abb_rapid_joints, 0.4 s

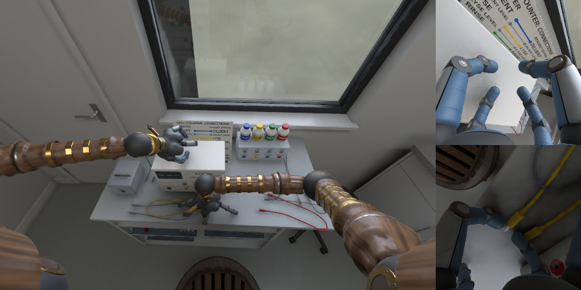R joints 27 49 -111 107 45 -86 96, 429 52 834, 0 0 -100, 99 -12 0, 24, tips 0 -22 163, 146 0 157, 0 22 162, -143 0 160. L joints 65 83 -112 134 31 -49 -94, 637 151 1114, 60 -37 -71, 78 7 62, 56, tips 0 38 179, 38 0 179, 0 -38 179, -38 0 179. Torso joints 502. Base. Head 0 50. Camera 113 2 1742, 64 0 -77, 0 -100 0
T_ROB_R: MoveAbsJ [27.3,49.4,-111.3,106.9,44.9,-85.7,96.4], vmax, fine, tool0;
T_ROB_R: g_MoveTo 24.2;
T_ROB_R: Set_thumb [0.0,-21.9,162.7];
T_ROB_R: Set_index [146.3,-0.1,157.3];
T_ROB_R: Set_middle [-0.4,22.0,162.2];
T_ROB_R: Set_ring [-143.2,0.2,160.1];
T_ROB_L: MoveAbsJ [65.0,82.5,-112.2,133.6,31.5,-49.1,-94.4], vmax, fine, tool0;
T_ROB_L: g_MoveTo 55.8;
T_ROB_L: Set_thumb [0.0,37.7,178.9];
T_ROB_L: Set_index [37.7,-0.1,178.6];
T_ROB_L: Set_middle [0.0,-37.7,178.5];
T_ROB_L: Set_ring [-37.7,-0.1,178.7];
Set_torso [502.5];
Set_base [0.0,0.0,0.0];
Set_head [0.1,50.1];

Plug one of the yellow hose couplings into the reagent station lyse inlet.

T_ROB_R: MoveAbsJ [27.4,49.4,-111.4,106.9,44.8,-85.6,96.4], vmax, fine, tool0;
T_ROB_R: g_MoveTo 16.5;
T_ROB_R: Set_thumb [0.0,-16.9,162.7];
T_ROB_R: Set_index [146.4,-0.1,157.6];
T_ROB_R: Set_middle [-0.1,16.8,162.6];
T_ROB_R: Set_ring [-146.2,0.2,157.1];
T_ROB_L: g_MoveTo 56.0;
T_ROB_L: Set_thumb [0.0,38.2,179.4];
T_ROB_L: Set_ring [-37.9,-0.1,178.4];
Set_base [-0.1,-0.1,0.0];
